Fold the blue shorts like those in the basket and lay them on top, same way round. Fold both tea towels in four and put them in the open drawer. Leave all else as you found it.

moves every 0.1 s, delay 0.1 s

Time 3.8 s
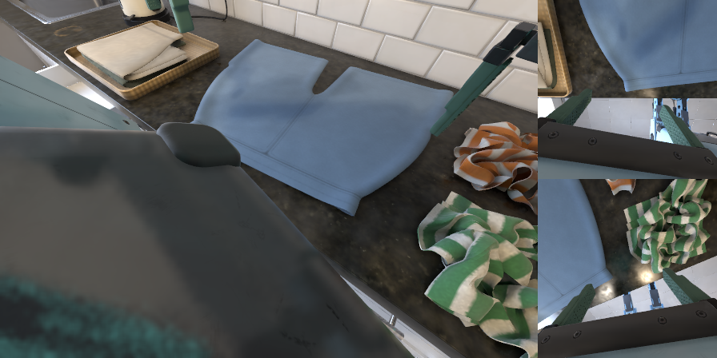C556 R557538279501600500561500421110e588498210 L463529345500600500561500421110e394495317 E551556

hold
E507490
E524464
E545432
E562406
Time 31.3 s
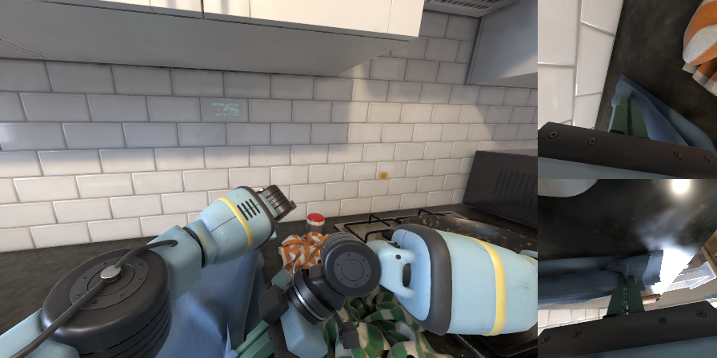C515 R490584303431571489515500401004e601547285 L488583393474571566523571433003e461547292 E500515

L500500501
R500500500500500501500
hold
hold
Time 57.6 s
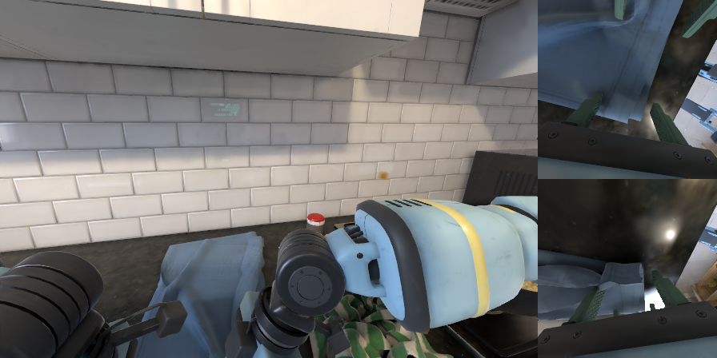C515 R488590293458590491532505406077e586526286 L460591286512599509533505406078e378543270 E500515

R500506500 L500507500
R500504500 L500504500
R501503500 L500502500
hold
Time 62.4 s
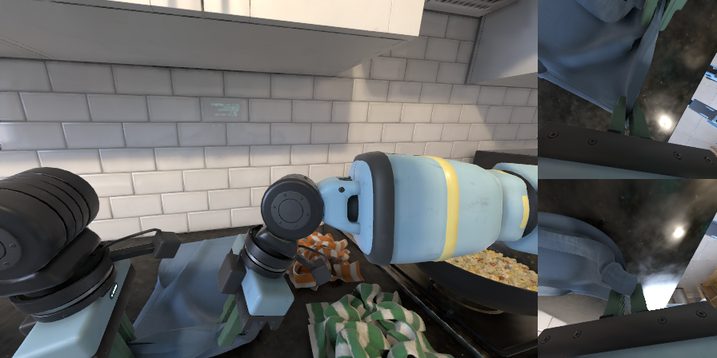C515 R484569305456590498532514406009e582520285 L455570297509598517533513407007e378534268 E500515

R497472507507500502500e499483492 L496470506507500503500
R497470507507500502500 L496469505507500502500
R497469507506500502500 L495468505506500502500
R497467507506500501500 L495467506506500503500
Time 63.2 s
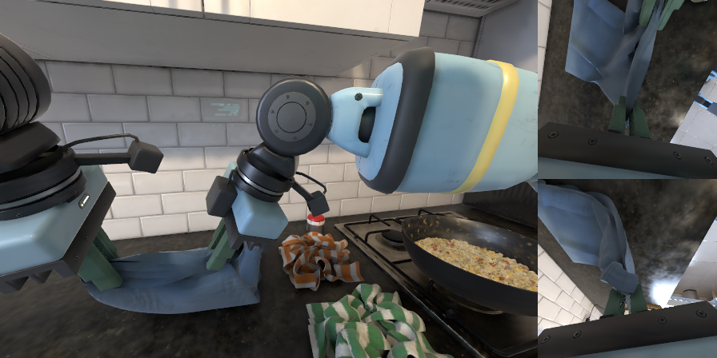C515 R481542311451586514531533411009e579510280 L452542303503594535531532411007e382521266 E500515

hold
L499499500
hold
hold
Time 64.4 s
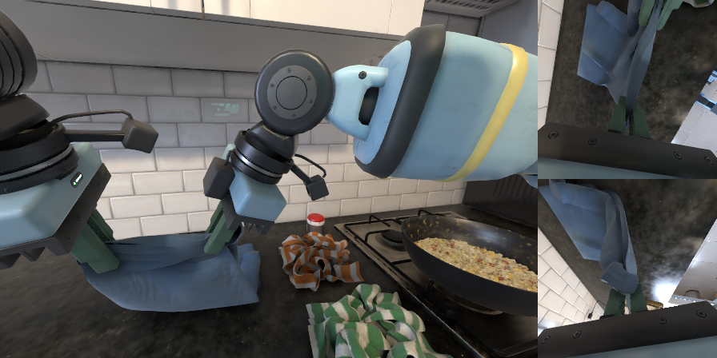C515 R481540312451586515531534411009e579512282 L452540303503593536531534411007e383522268 E500515

R501477500e497498506 L500477499e506492508
R501474500e495495505 L500474498e507490507
R500477500501500500500e496492503 L499477499e504489505
R500479500e497490502 L499479500e503487503
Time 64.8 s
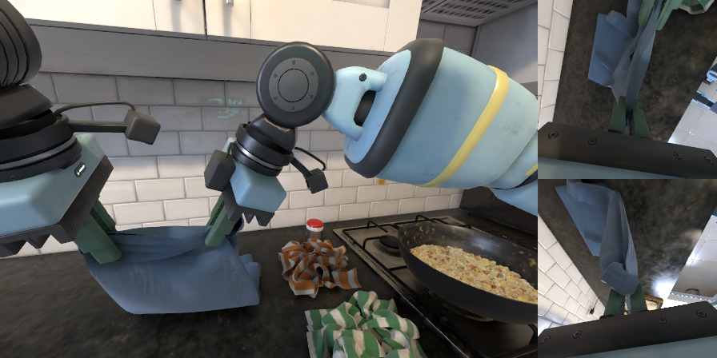C515 R481537314450585516531534411009e577518286 L452537305502593537531535411007e386525273 E500515

R500478500e497488501 L500478500501500500500e502485501
R501478500e497487500 L500478500e502484500
R501478500501500500500e498486499 L500478499e502484499
R501481500e498487499 L500480499e502484499
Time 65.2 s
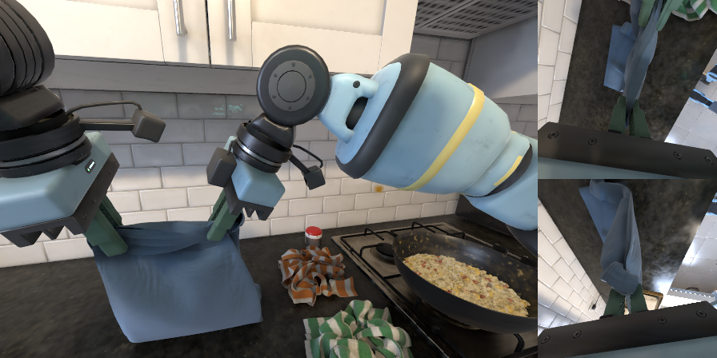C515 R481538317451585516531535412009e575522289 L452538308502593538531535412007e387528276 E500515

R500479499e497486498 L500479499e502483498
R500480500e497486498 L499481500e502484497
R501479500e496486497 L499480500e502483497
R500478500e496486495 L500478500e502480496
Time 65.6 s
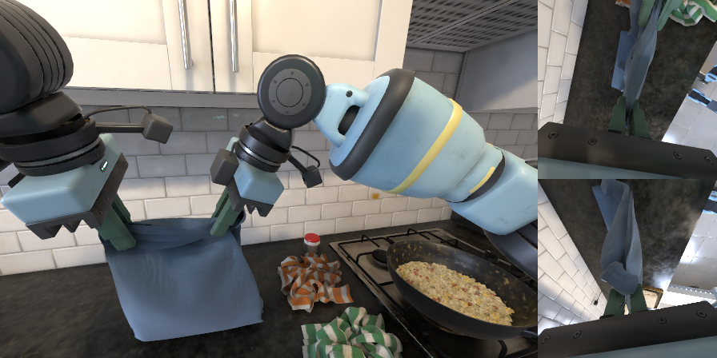C515 R481539321451585516531535412009e574526293 L452539312502593538531535412007e388531280 E500515

R501480500e495488495 L500480500e502482494
R501486502e495491495 L500485501e501484493
R500492503500500500500e495496495 L500492503499500500500e500488492
R500501503499500500500e494506499 L499500503
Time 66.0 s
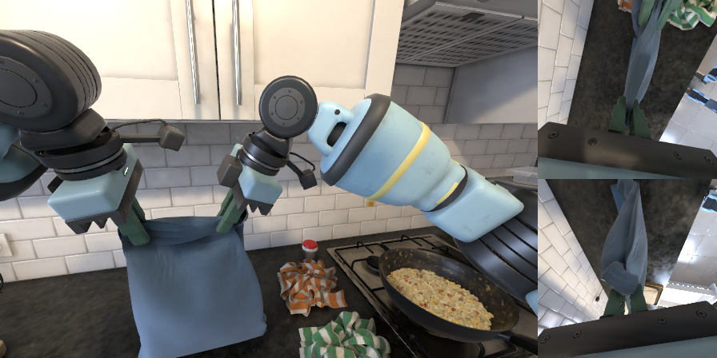C515 R481543329451585516531535412009e571534299 L452543321502593538531535412007e389535285 E500515

R500503503499500500500e496508501 L499503503
hold
L500498499500500500500
R501495498
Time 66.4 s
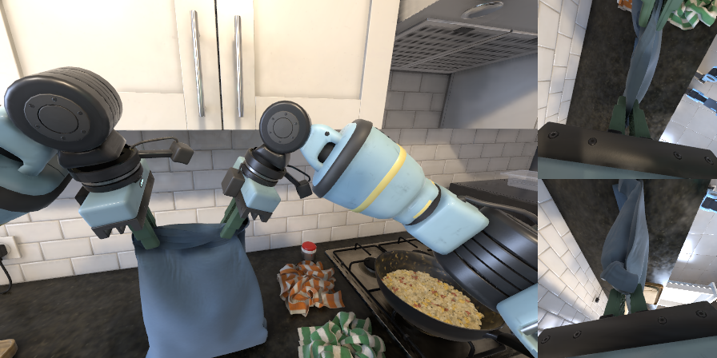C515 R481547333451586515531533411009e570539301 L452547324502593536531534411007e389538287 E500515

L500497498
hold
hold
hold
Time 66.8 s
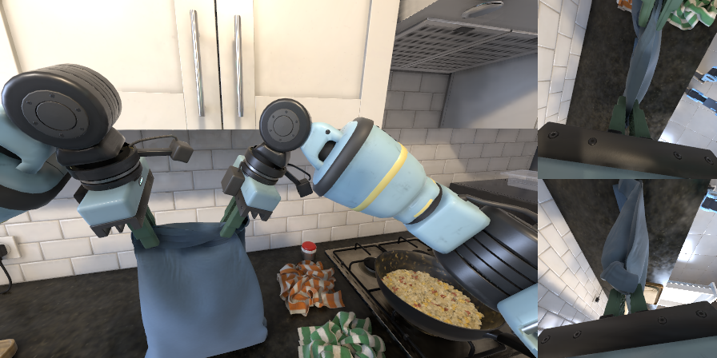C515 R481547333451586515531533411009e570539301 L452546324502593536531534411007e389538287 E500515

hold
hold
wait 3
R500491498504503500500 L499491502503503500500e497494496
R499484497506505500500 L498485504506506501500e495487492
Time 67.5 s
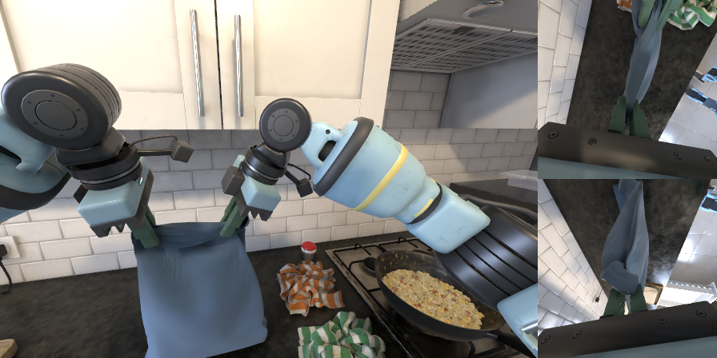C515 R481546332451585517530535411009e570538301 L452545324503593537529535411007e389537286 E500515

R498481497507506500500 L498482504507507501500e493484489
R497483497508506501500 L498483504506508501500e493484488
R497483497508506501500 L498483505506508501500e493486488
R499483497507506501500 L498483506506508500500e492487487
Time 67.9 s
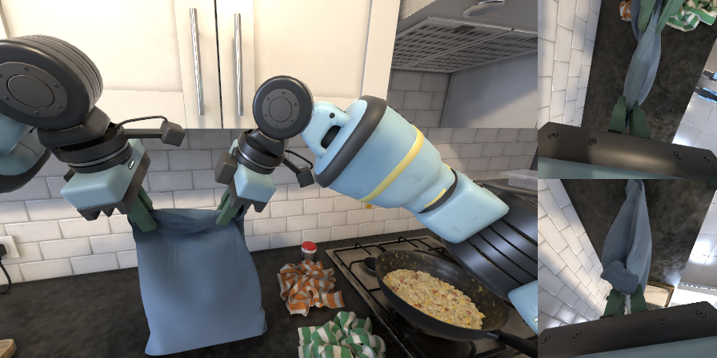C515 R480538331452582531521545413009e570532299 L451538326506589545519543412007e386530282 E500515

R498483497507505500500 L499483506506507500500e493488488
R498483498507505500500 L499484505507507501500e495488489
R498483497507506501500 L499484505507508501500e495491491
R498484498508506501500 L498484505506508501500
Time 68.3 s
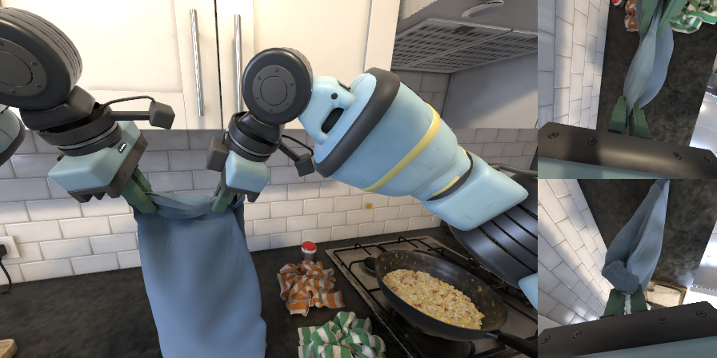C515 R479531330455579542514553416009e570526297 L450531329511585552508552415007e383526277 E500515

R498484498508506500500 L498484505506507501500
R498483497507506500500 L499483505507507501500
R499484497507506501500 L499484505506508501500
R499484498507506501500 L499483505506508501500
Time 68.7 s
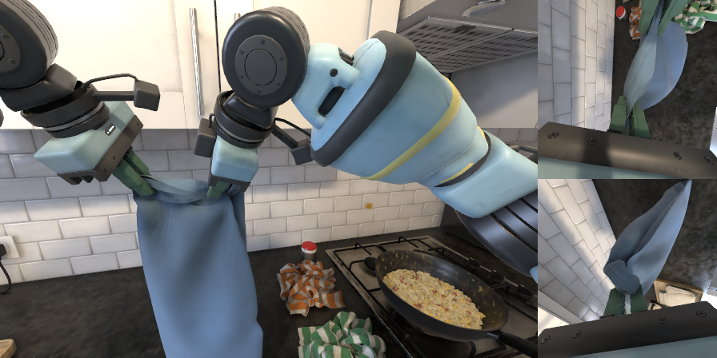C515 R478524329459573554506562422009e568521295 L450524331516580558498559419007e383525276 E500515

R499483498507506501500 L499484505506507500500
R498483498507506500500 L499484505507507500500
R498483497507505500500 L498484505507508501500
R498483497508506500500 L498484504506508501500
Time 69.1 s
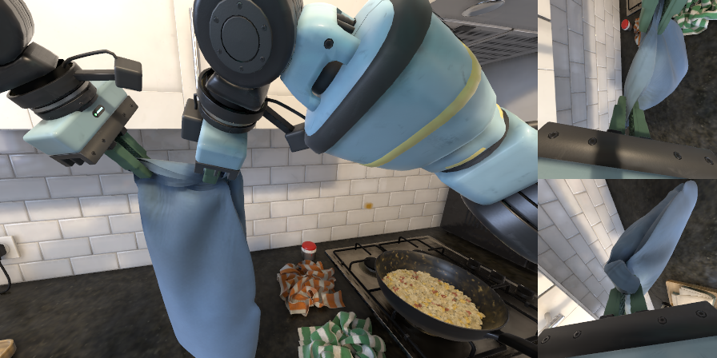C515 R477517328464567565500569428009e566516292 L449517333522574563489566426007e382525275 E500515

R499484497507506501500 L499484505506507501500
R499485497507505501500 L499485504506507501500
R500490499 L500490503
R500496499502502500500e499494496
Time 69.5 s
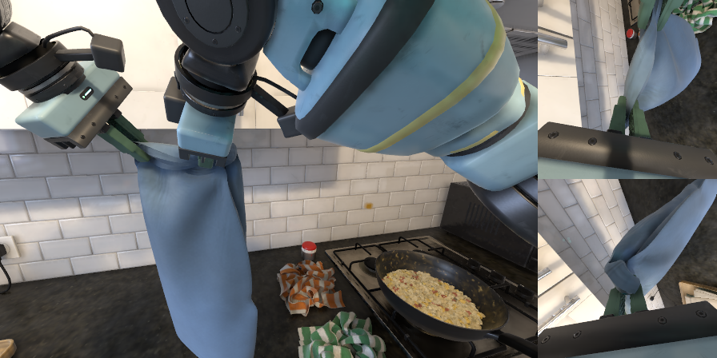C515 R477511327468561573494575434009e564512290 L449512335527570566482571432007e382525275 E500515

L500500500501500500500
hold
hold
hold
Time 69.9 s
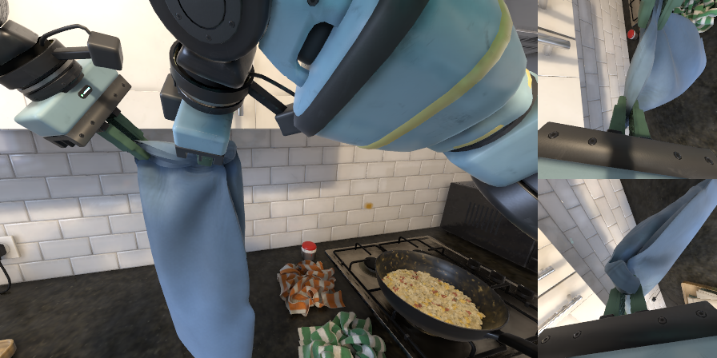C515 R477511327469561573494575435009e564511289 L449512335528570566482571432007e382525275 E500515

hold
hold
hold
hold
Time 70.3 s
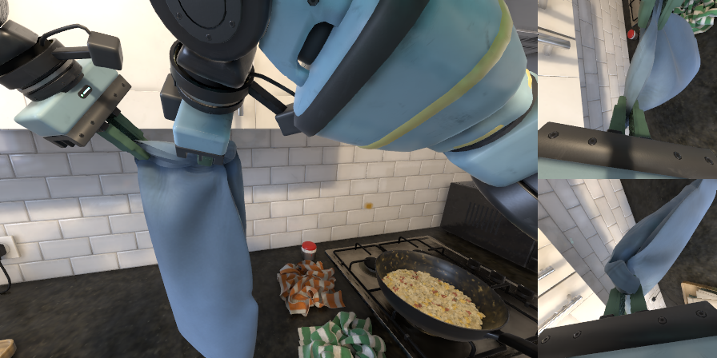C515 R477511327469561573494575435009e564511289 L449512335528570566482571432007e382525275 E500515

hold
hold
hold
hold
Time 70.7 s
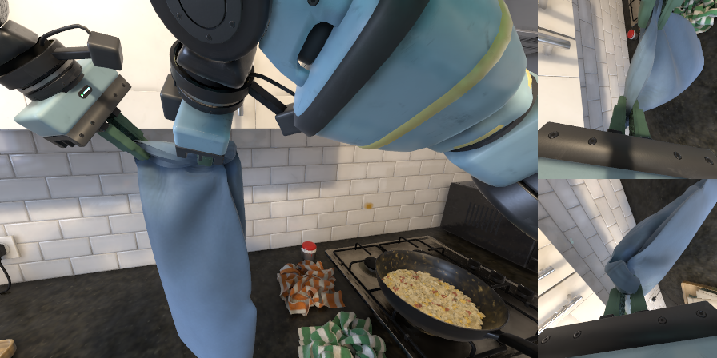C515 R477511327469561573494575435009e564511289 L449512335527570566482571432007e382525275 E500515

hold
hold
hold
hold
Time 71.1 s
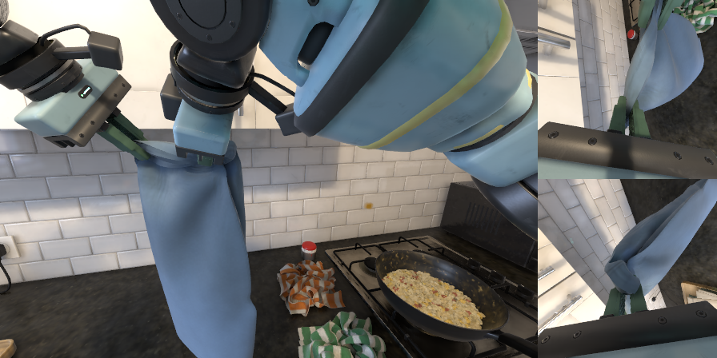C515 R477511327469561573494575435009e564511289 L449512335527570566482571432007e382525275 E500515

hold
hold
hold
hold
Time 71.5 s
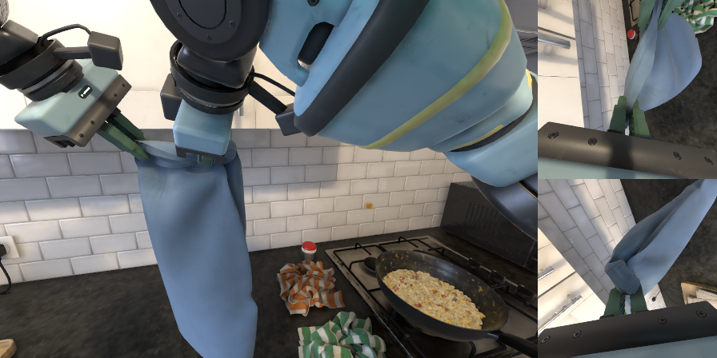C515 R477511327469561573494575435009e564511289 L449512335528570566482571432007e382525275 E500515

hold
hold
hold
hold
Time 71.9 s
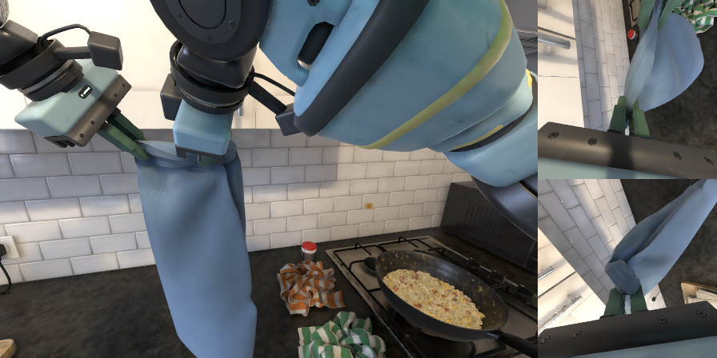C515 R477511327469561573494575435009e564511289 L449512335527570566482571432007e382525275 E500515

hold
hold
hold
hold
hold
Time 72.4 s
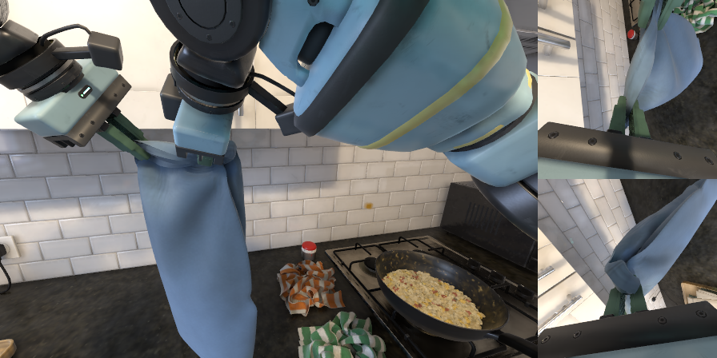C515 R477511327469561573494575435009e564511289 L449512335527570566482571432007e382525275 E500515

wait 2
B500502501
B500505503
B500508505
B500511507
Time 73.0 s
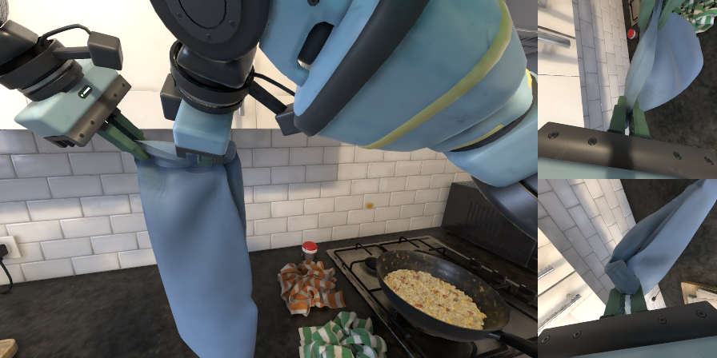C515 R477511327469561573494575435009e562511289 L449512335527570566482571432007e381525274 E500515

B499514509
B499517510
B499519512
B500522514
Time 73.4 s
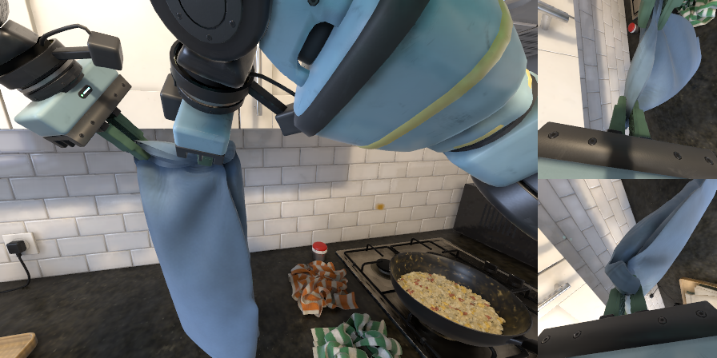C515 R477511327469561573494575435009e562511289 L449512335527570566482571432007e380525274 E500515

B499525516
B499527517
B499529518
B499531519
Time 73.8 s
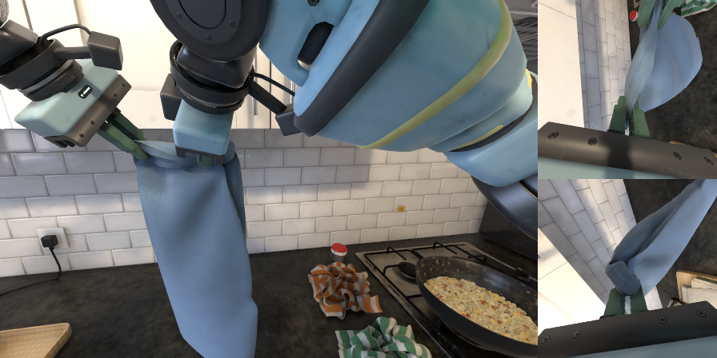C515 R477511327469561573494575435009e561511289 L449512335527570566482571432007e380525274 E500515

B499533521
B499535522
B498536523
B498537523
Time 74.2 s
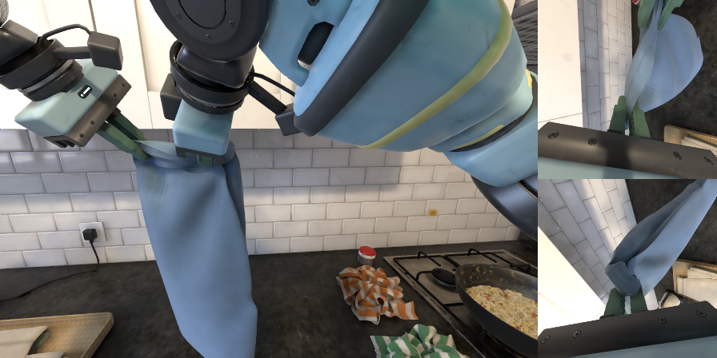C515 R477511327469561573494575435009e561511289 L449512335527570566481571432007e379525273 E500515

L500499499 B498538524
B499539524
B499539525
B498539525
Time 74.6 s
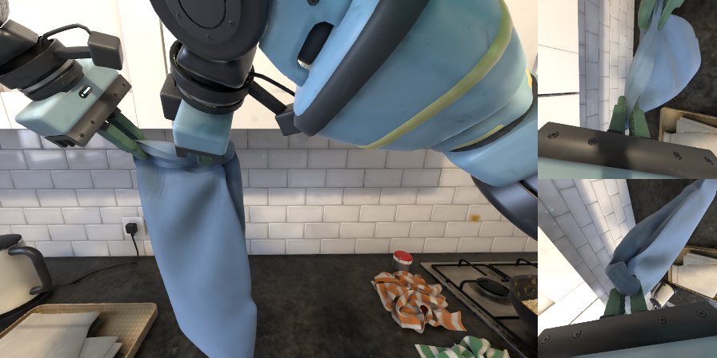C515 R477511327469561573493575435009e561511290 L449511335527570566481571432007e379525274 E500515

B498539525
L500499498500500500500 B498539524
B498539524
R500500500500499500500 B498538524
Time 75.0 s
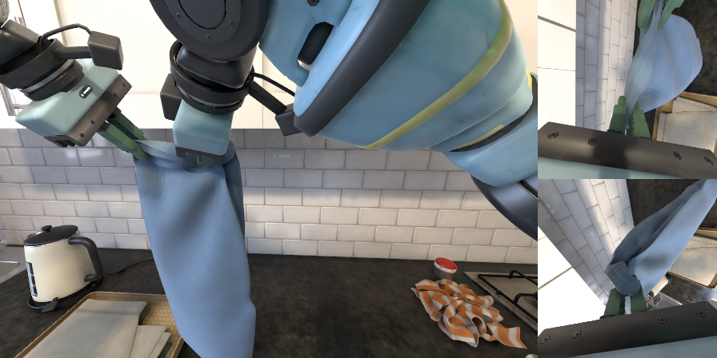C515 R477511327469561573493575435009e561511290 L449511335528570566481571432007e379525274 E500515

B499537523
R501499500 B499535522
B499534521
B499532520
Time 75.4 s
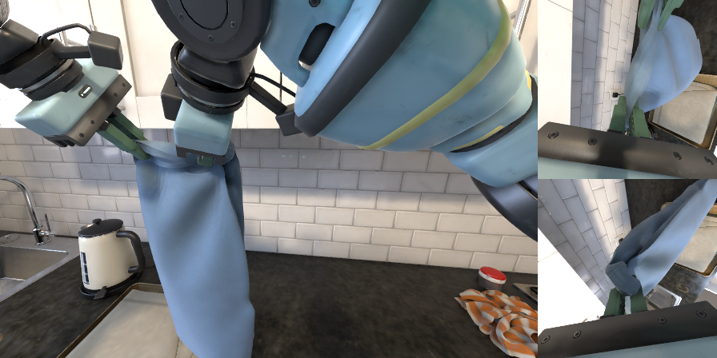C515 R477511327468561573494575434009e562511290 L449512335528570566481571432007e380525274 E500515

B499530519
B499528518
B499526517
B499524515
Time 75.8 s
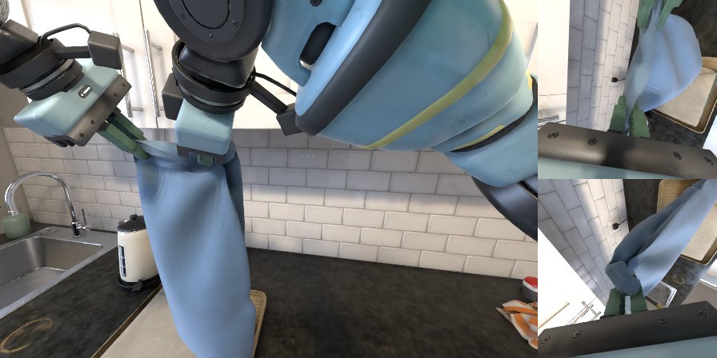C515 R477511327468561573494575434009e562511290 L449512335528570566481571432007e380525274 E500515

B499521513
B499518511
B500515510
B500512508
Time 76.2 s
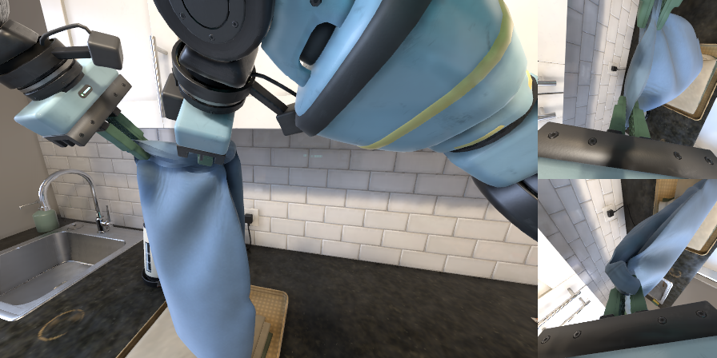C515 R477511327468561573494575435009e563511290 L449512335528570566481571432007e381525275 E500515

B500510506
B500507504
hold
hold
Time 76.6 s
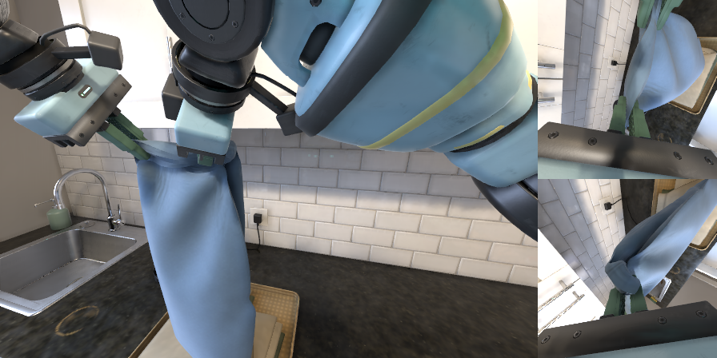C515 R477511327468561573494575435009e564511289 L449512335528570566481571432007e382525275 E500515

hold
hold
hold
hold
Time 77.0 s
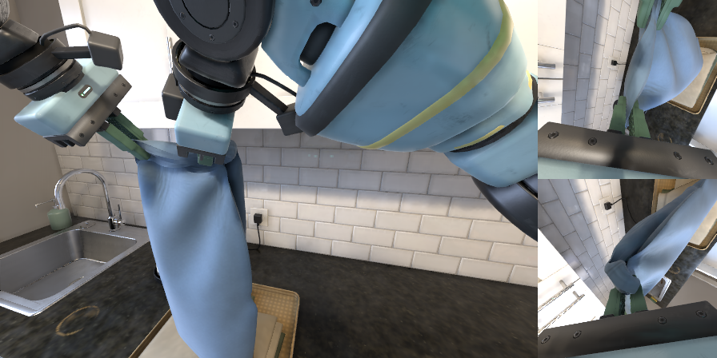C515 R477511327468561573494575435009e564511289 L449512335527570566481571432007e382525275 E500515

hold
hold
hold
hold
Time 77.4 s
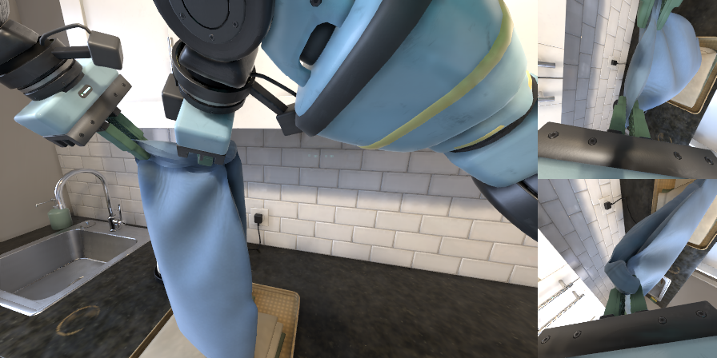C515 R477511327468561573494575435009e564511289 L449511335528570566481571432007e382525275 E500515

hold
hold
hold
hold
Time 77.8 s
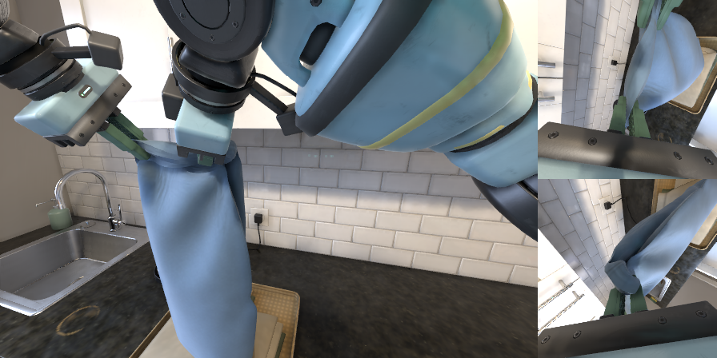C515 R477511327468561573494575435009e564511289 L449512335528570566481571432007e382525275 E500515

hold
hold
hold
hold
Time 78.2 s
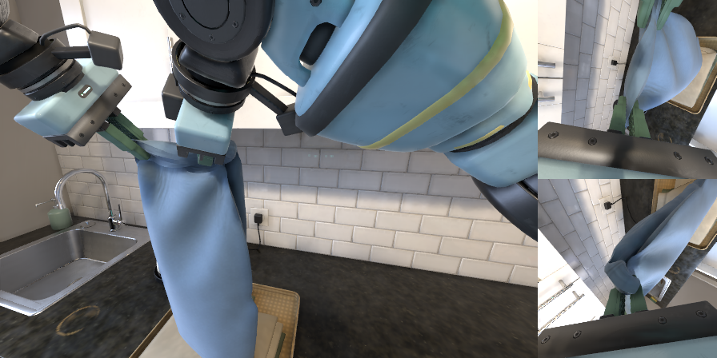C515 R477511327468561573494575435009e564511289 L449512335528570566481571432007e382525275 E500515

hold
hold
hold
hold
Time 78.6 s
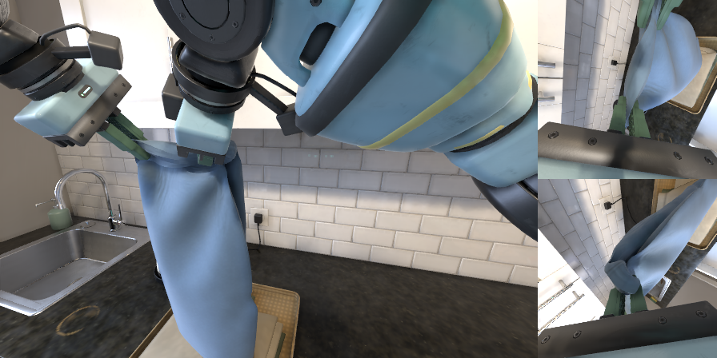C515 R477511327468561573494575435009e564511289 L449512335528570566481571432007e382525275 E500515

hold
hold
hold
hold
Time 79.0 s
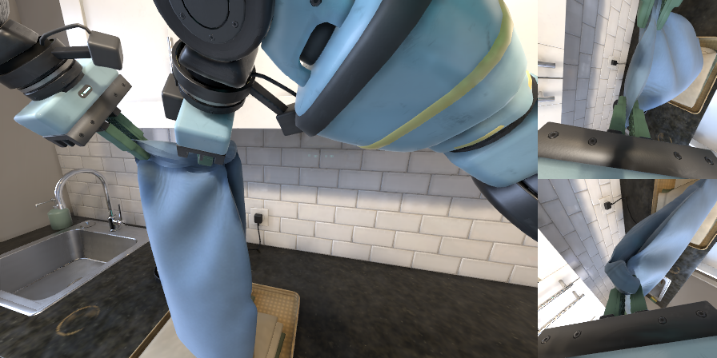C515 R477511327468561573494575435009e564511289 L449512335528570566481571432007e382525275 E500515

hold
R500499500 L500499500
R502497504501500502500 L502494503501500503500
R503494507502500505500 L504489507502500505500
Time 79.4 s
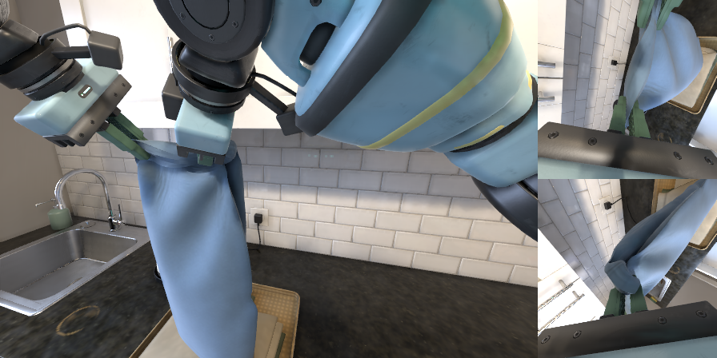C515 R477511327468561573494575435009e564511289 L449511335527570566481571432007e383524275 E500515

R505493509502500507500 L506487509502500506500
R505493510502500507500 L506487509502499506500
R504494509502499506500e506511507 L505487509502499507500
R503493508502499506500e503513508 L504486509503500507500
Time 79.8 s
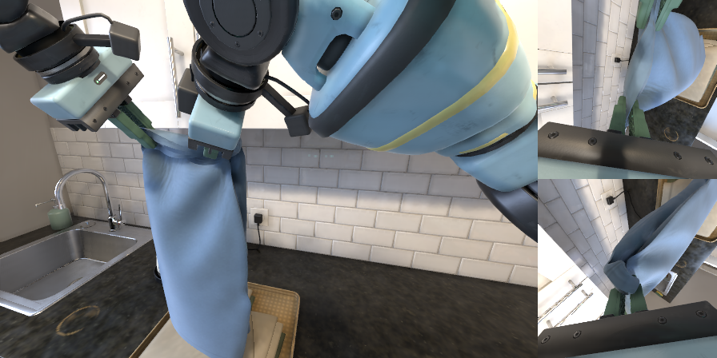C515 R479508331463555575486576437009e568514291 L451506338520571568475571434007e389519278 E500515

R503493509502500506500e502514508 L504486509503500506500
R503493509503501506500e502513507 L505487508502500506500
R504493509503500506500e504512506 L505487508502500506500
R504492509503500507500e503512506 L505485508503500506500
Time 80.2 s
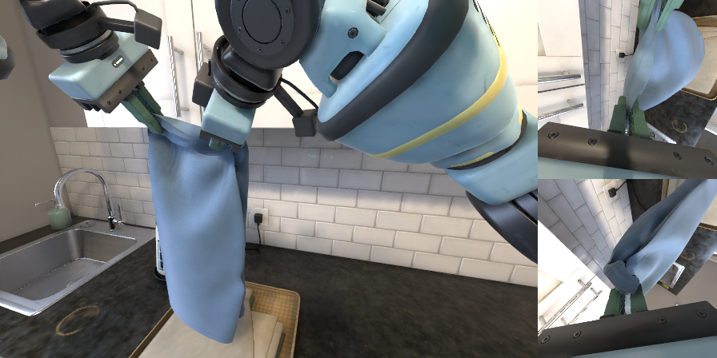C515 R480505335458549576479577439009e569520294 L453500342514570570468570436007e396513279 E500515

R504494509502500507500e504513506 L505488509502500507500
R504494509502500506500e503511505 L505487509502500507500
R504492509502500506500e502509504 L505484508503500506500
R503494508502500506500e502512505 L505488508502500506500
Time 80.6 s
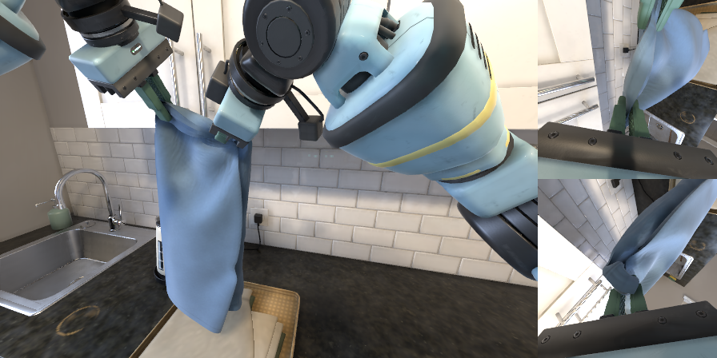C515 R482502339453543577472576441009e570525297 L455494346507569572461568438007e403509280 E500515

R502496505 L502491505502500504500
R501499502501501502500
hold
R500500499500500500500
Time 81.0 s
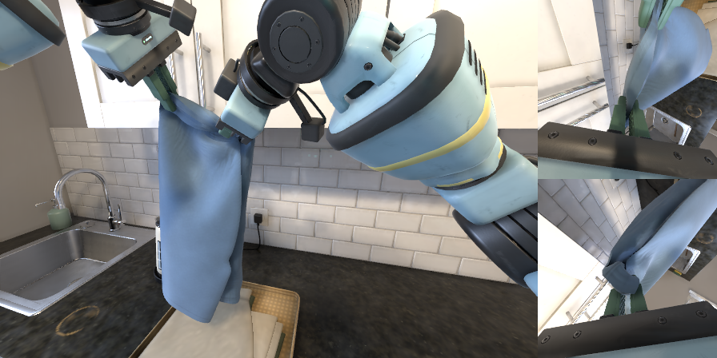C515 R483501341451539578468575442009e570527297 L456491348504568573458567439007e406507280 E500515

hold
hold
hold
hold
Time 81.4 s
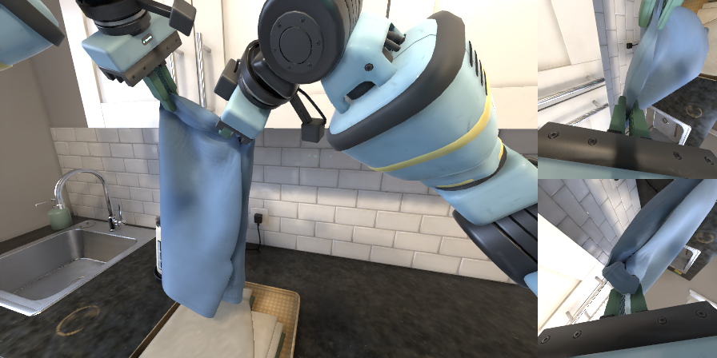C515 R483501341451540578469575442009e570527297 L456491348504568573458567439007e406507280 E500515

hold
hold
hold
hold
